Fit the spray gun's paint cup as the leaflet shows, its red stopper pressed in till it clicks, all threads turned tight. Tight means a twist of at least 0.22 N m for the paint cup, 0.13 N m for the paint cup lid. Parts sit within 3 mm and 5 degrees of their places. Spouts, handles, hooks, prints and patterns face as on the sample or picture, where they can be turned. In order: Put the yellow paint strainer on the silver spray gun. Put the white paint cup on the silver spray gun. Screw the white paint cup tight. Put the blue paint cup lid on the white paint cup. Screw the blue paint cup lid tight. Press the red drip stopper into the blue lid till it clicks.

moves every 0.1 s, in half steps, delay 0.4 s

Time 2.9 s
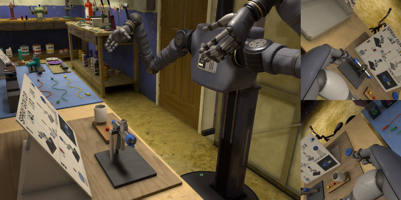C521 R462547585513534407406535500096t515488623i521606624m504606625r487607622l472604602e506595655 L540525446422548540519458589096t515512623i521394624m504394625r487393622l472396602e640544430

hold
B502500505
B507500518
B513500535
R497502494 L499502496 B518501550
L500502494 B522501561
R500500494 B524502566
B524502566
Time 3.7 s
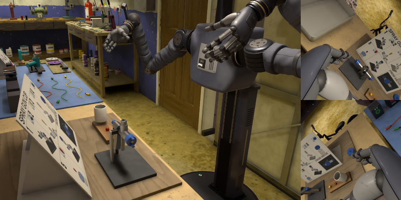C521 R460547580516534407406535497096t515488623i521606624m504606625r487607622l472604602e503595652 L542524443421548537516458589096t515512623i521394624m504394625r487393622l472396602e642544430

B523501561
B520501551
R500498503 B515501539
B508500524
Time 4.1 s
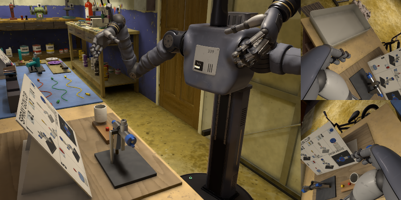C521 R451547549533534412409536479096t515488623i521606624m504606625r487607622l472604602e481595630 L558525430415548522499458591096t515512623i521394624m504394625r487393622l472396602e657544437

R501498507 L501498504
L500498506
hold
hold
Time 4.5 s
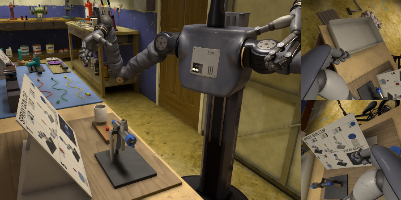C521 R448547524546534418413536467096t515488623i521606624m504606625r487607622l472604602e464594607 L570525422413548509486458590096t515512623i521394624m504394625r487393622l472396602e669543444

hold
hold
hold
hold
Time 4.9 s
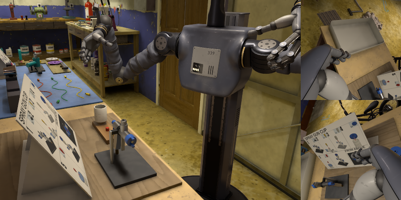C521 R448547524546534418413535466096t515488623i521606624m504606625r487607622l472604602e463595605 L571525423413548509486458590096t515512623i521394624m504394625r487393622l472396602e670544444

hold
hold
hold
Li499500500m500513500r500505501
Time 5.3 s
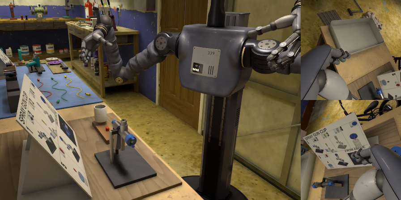C521 R448547524546534418413535466096t515488623i521606624m504606625r487607622l472604602e463595605 L571525422413548509486458590096t515512623i521394624m504394625r487393622l472396602e670544444

Li496500500m500539491r500528499l501515506
Li495500500m501556468r501560478l505546502
Li496500500m502544454r502557452l507562477
Lm502521461r505531448l505545454
Lm501505481l504516459
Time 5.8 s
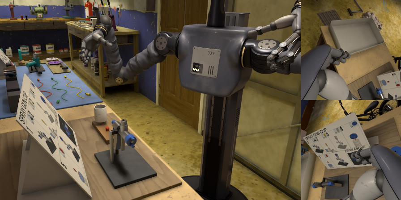C521 R448547524546534418413535466096t515488623i521606624m504606625r487607622l472604602e463595605 L571525422413548509486458590096t515512623i520394624m504403625r487397622l472396603e670544444

Ll501501482
Ll500499495
L493504504t500494501i499511501m500500499l500499497
L477512510497502500500t500488501i499517501
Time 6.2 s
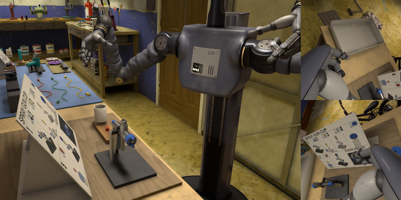C521 R448547524546534418413535466096t515488623i521606624m504606625r487607622l472604602e463595605 L571525422413548509486458590071t515512623i516395624m506456577r490460571l478463572e670544444

L455526519494506500500t500487501i500515501
L434540528493508498500t500487500i500513500
L419546533492508497500t500487500i500513500
L415548534490508498500t500487500i500512500
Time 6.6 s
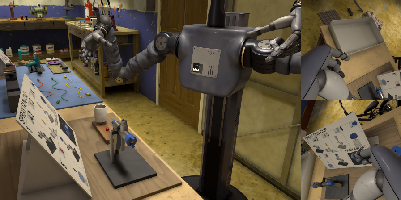C521 R448547524546534418413535466096t515488623i521606624m504606625r487607622l472604602e463595605 L569525423413548509486458590064t515508624i515402625m506457575r490460566l478461560e669544444

L415550534490508498500t500488500i500505500
L418550537492510497500t500499500i500502500
L418550537492510497500t501488498i502515497m500500498r500500498l501500498
L420552537490508498500t500497500i500502500m500499500r499500500l501500500
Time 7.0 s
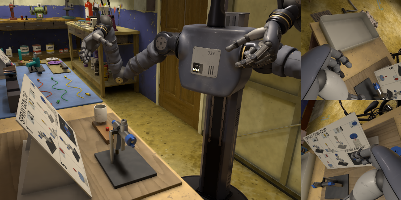C521 R448547524546534418413535466096t515488623i521606624m504606625r487607622l472604602e463595605 L554534429414550511491464593037t515491624i515421625m506457574r490460566l478461560e656551432

L420554540490508498500t499500500i500499500m500500501
L424558542490508498500t499502501i499493501r500500501
L427560542490508498500
L431562543492508497500t500499500e425532501
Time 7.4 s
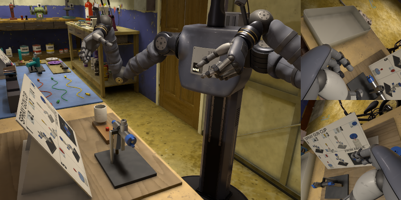C521 R448547524546534418413535466096t515488623i521606624m504606625r487607622l472604602e463595605 L536546437416553514497470595020t516480624i516432624m506457573r490460565l479461559e635557422

L434564546492510497500e430532507
L437566547490510498500e431534514
L441568548490508498500e437542517
L445568550492508500500e441540521
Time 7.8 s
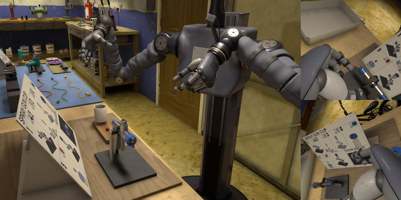C521 R448547524546534418413535466096t515488623i521606624m504606625r487607622l472604602e463595605 L519559446418555515502477597025t515481625i515426625m506457575r490460566l479461560e615565420

L447572551492508500500e445538523
L449572551490508498500
L451572553492510497500
L451574553492510497500
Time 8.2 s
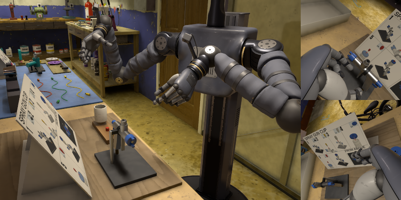C521 R448547524546534418413535466096t515488623i521606624m504606625r487607622l472604602e463594605 L505573457420558517509484598024t515481624i515426625m506457575r490460566l479461560e600573422

L449574551490508498500e455532533
L451574550490508498500e455526533
L451570547492508497500e457526533
L456560540493508498500e464524532
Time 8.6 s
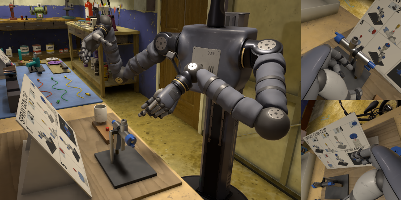C521 R448547524546534418413535466096t515488623i521606624m504606625r487607622l472604602e463595605 L494590468422560518516491598024t515481624i515426625m506457575r490460566l479461560e588581428

L462548529494506500500e472516526
L469534517496504498500
L477522507497504500500
L489510502
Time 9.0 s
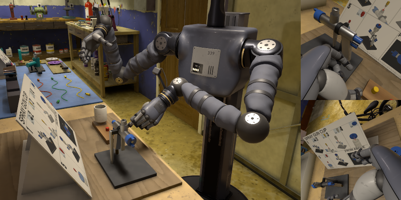C521 R448547524546534418413536466096t515488623i521606624m504606625r487607622l472604602e463595605 L483606479425563518522497598024t515481624i515426625m506457575r490460566l479461560e578588435

L497502500500500500500
hold
hold
L481508506t500495500i500504500
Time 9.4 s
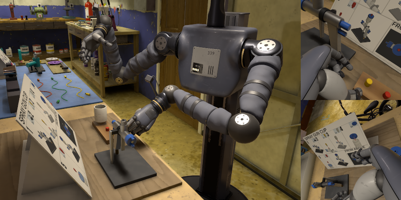C521 R448547524546534418413536466096t515488623i521606624m504606625r487607622l472604602e463595605 L477613482425564519525500597024t515481624i515426625m506457575r490460566l479461560e573591440

L461518511
L457524512t500495500i500504500
L464522511t500496500i500504500e475502520
L476518509501500499500t500496500i500504500
L483514505t500496500i500504500
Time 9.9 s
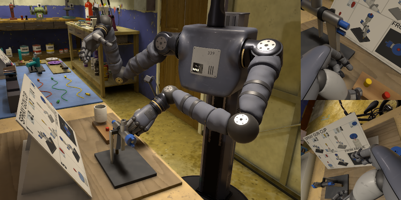C521 R448547524546534418413535466096t515488623i521606624m504606625r487607622l472604602e463595605 L475613483425564519525500597023t515480624i515426625m506457575r490460566l479461560e572591441

Lt500496500i500504500
Lt500496500i500504500
Lt500496500i500504500
L500500500t500496500i500504500
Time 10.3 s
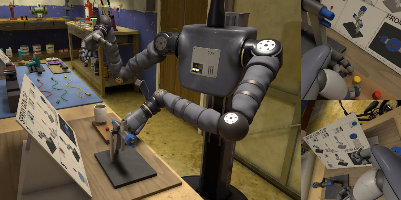C521 R448547524546534418413535466096t515488623i521606624m504606625r487607622l472604602e463595605 L467618485426564519525500597014t515474624i516432625m506457574r490460566l479461560e567592445

Lt500496500i500505500
Lt499500500i500505500
Li500503500
Lt500495499i500503499m500500499
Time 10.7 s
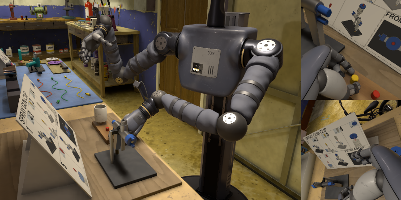C521 R448547524546534418413535466096t515488623i521606624m504606625r487607622l472604602e463595605 L466619485426564519525499597007t515469624i516436625m506457574r490460566l479461560e566593446

Lt501489497i501506498m500500497r500500497l500500498
Lt502486496i502509497
Lm500500497r500500497l501500497
L500494500i502511496m500500497r500500497
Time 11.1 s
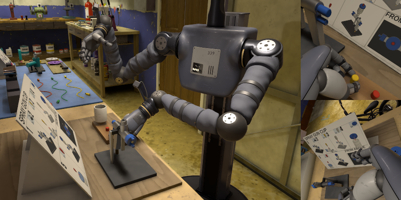C521 R448547524546534418413535466096t515488623i521606624m504606625r487607622l472604602e463595605 L466619485426564519525499597005t515469625i516441626m506457574r490460566l479461560e566593446

L500486500m500500497r500500497l501500498
L500476500m500500497r500500497l500500498
L500470500
L501462499t501488496m500500497r500499497l500500498e492480491
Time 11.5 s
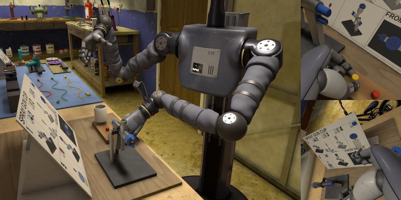C521 R448547524546534418413535466096t515488623i521606624m504606625r487607622l472604602e463595605 L466619485426564519525499597002t515466624i516441626m506457571r490460563l479461557e566593446

L506452495e494474484
L521434484m500500497r500499498l500499498e504472475
L535420473e516468467
L543416467m500499498r499499499l500499498e523464460
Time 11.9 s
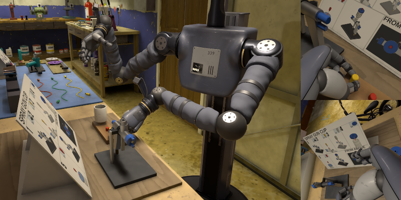C521 R448547524546534418413535466096t515488623i521606624m504606625r487607622l472604602e463595605 L466615485426564519525499597002t515466624i516441625m506456568r490460560l479461555e565592446

L543418464e526462460
L540422455500502500500e533462459
L537428445m500499499r500499499l500499499e540460458
L529438431e549462458
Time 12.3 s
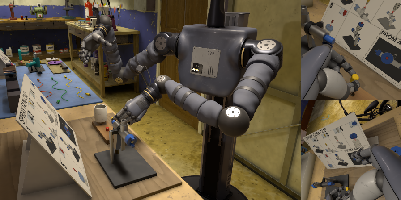C521 R448547524546534418413536466096t515488623i521606624m504606625r487607622l472604602e463595605 L470601482426564519524499597002t515465624i516441625m506456565r490459557l479460553e566585440

L519446420e554466462
L513456413e557472467
L506464408e558476472
L502472404e555478477
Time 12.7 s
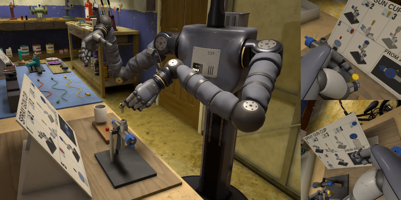C521 R448547524546534418413535466096t515488623i521606624m504606625r487607622l472604602e463595605 L479584472426564520525500597002t515465624i516441625m506455563r490458557l478459551e574577431

L499478404e550484481
L498486415e539484486
L499496431
L499512457
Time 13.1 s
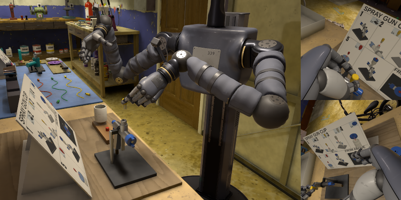C521 R448547524546534418413535466096t515488623i521606624m504606625r487607622l472604602e463595605 L482574454426564520526499597003t515465624i516441625m506454563r490458556l478458551e586570424

L499524482
L500518494t502488497r500499500
hold
hold
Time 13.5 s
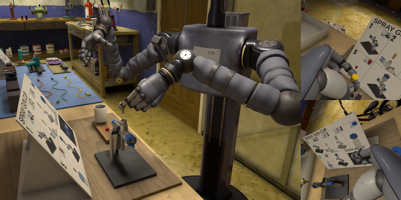C521 R448547524546534418413535466096t515488623i521606624m504606625r487607622l472604602e463595605 L482570435426564520526499597003t515465624i516441625m506454563r490458556l478458551e595567421

hold
L501504516499502501500
L503506530
L504506534499500501500
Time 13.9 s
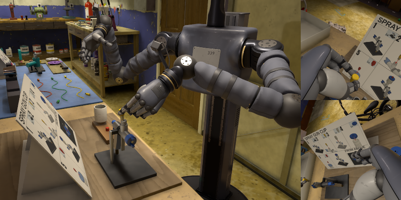C521 R448547524546534418413535466096t515488623i521606624m504606625r487607622l472604602e463595605 L482574432426564520525499597003t516465624i516441625m506454563r490457556l478458551e596569421

L504506531496500501500
L503508524
L501510516
hold
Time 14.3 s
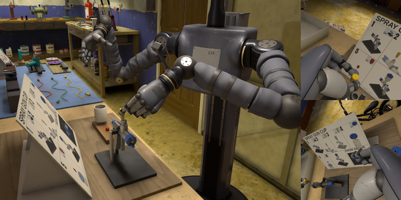C521 R448547524546534418413535466096t515488623i521606624m504606625r487607622l472604602e463595605 L482574436426564520526500596003t516465625i516441625m506454563r490457556l478458551e596570422

hold
hold
L501500499
L501502499501498501500
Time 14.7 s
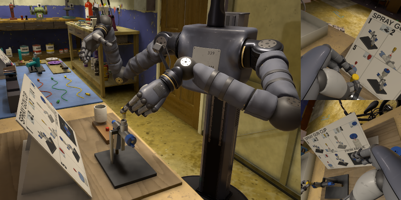C521 R448547524546534418413535466096t515488623i521606624m504606625r487607622l472604602e463595605 L483576441425564519526502596003t516465625i516441625m506454563r490457556l478458551e594572423

L500504497
L500508500
L500510500
L500510500
L500508500
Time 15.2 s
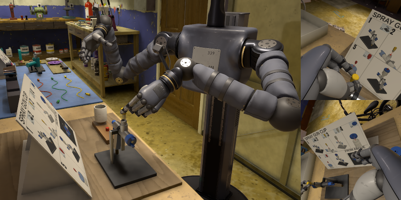C521 R448547524546534418413535466096t515488623i521606624m504606625r487607622l472604602e463595605 L483577441425564519526502597003t516465625i516441625m506454563r490457556l478458551e594572423

L500510500
L500512500
L500512500
L500512500e500498500
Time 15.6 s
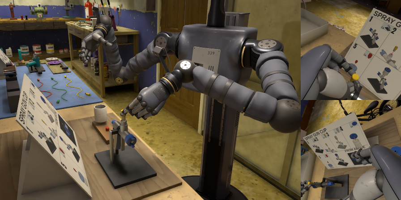C521 R448547524546534418413535466096t515488623i521606624m504606625r487607622l472604602e463595605 L483578441425563519525502597003t516465625i516441625m506454563r490457556l478458551e595573423

L500514500
L500514500
L500514500
L500510500
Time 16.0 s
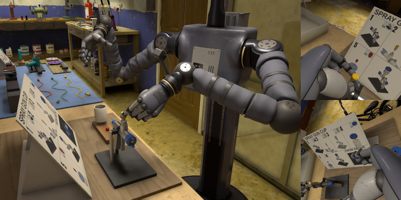C521 R448547524546534418413535466096t515488623i521606624m504606625r487607622l472604602e463595605 L483580441425563518525502597003t517465625i516441625m506454563r490457556l478458551e595574423

L500508500
L500500500
hold
L499502501500500500500
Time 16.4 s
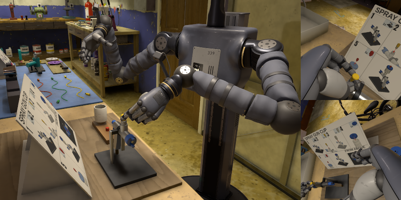C521 R448547524546534418413535466096t515488623i521606624m504606625r487607622l472604602e463595605 L483582441425563518525502597003t517465625i517441625m506454563r490457556l478458551e596575423

hold
hold
hold
Lt500493498i500506498
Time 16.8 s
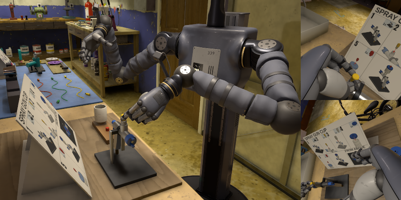C521 R448547524546534418413535466096t515488623i521606624m504606625r487607622l472604602e463595605 L483582441425563518525502597003t517465625i517441625m506454563r490457556l478458551e596575423

L500500500499498499500t500499500i500501500
Lt500501500i500499500
L501500501500498500500t500503500i500498500
L506496500t500504500i500496500
L511488498t500508500i500493500m500500502r500501502l500501501
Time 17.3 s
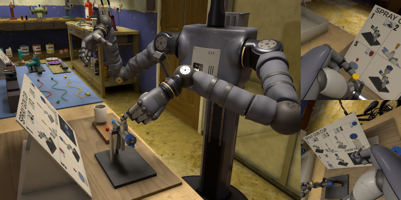C521 R448547524546534418413535466096t515488623i521606624m504606625r487607622l472604602e463595605 L483582441425563518525502597003t517466625i516440625m506454563r490457556l478458551e596575423

L519478494t499511500i499489500m500501503r500503503l500501503
L524474494m500502507r500503504l501502506
L526474493m500502508r500501506l500500504
L524474494m500501507r500500505l500500502
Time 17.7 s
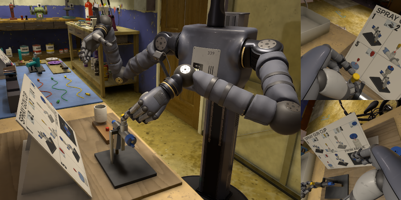C521 R448547524546534418413536466096t515488623i521606624m504606625r487607622l472604602e463595605 L484581441425563517524502597009t517470625i516436626m506454563r490457556l478458551e595575423

L516484497l500500502
Lr500500502
Lr500500502
Lm500500501l501500501
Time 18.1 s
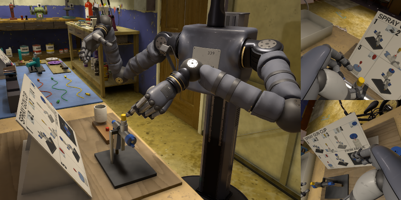C521 R448547524546534418413535466096t515488623i521606624m504606625r487607622l472604602e463595605 L489576439424563517524502597022t516479625i515427626m506457571r490460562l478460556e599572422

Ll501500501
Rr500499500
Ri501500500m501500500r500480501l501492504 Ll500501501
Ri502500500m502500500r501448487l503463506
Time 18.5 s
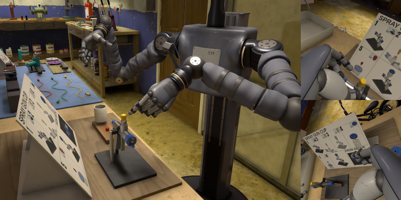C521 R448547524546534418413536466096t515488623i521606624m504606625r487607622l472604602e463595605 L490575439425563517524502597023t516480625i515426626m506457574r490460566l478460558e601571421

Ri502500500r502438457l507439486
Rr502461448l506448460
Rr502488463l504475456
Rr501499488l500497472
Rr500500498l500500492
